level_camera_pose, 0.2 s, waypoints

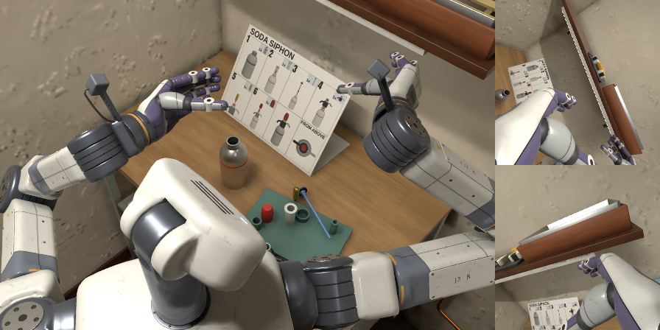R 214 607 712, -40 45 80, 84 -16 51, 96, tips 15 -12 123, 21 106 124, 4 106 125, -13 107 122, -28 104 102. L -56 585 650, 98 -7 18, 16 -26 -95, 96, tips 15 12 123, 21 -106 124, 4 -106 125, -13 -107 122, -28 -104 102. Base. Camera 1240, -1 77 64, 100 1 0
R553652428460545580584484551096t500500500i500500500m500500500r500500500l500500500 L486646412598493518516474405096t500500500i500500500m500500500r500500500l500500500 B500500500

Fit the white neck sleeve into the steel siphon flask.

R551682448460558571584491554096
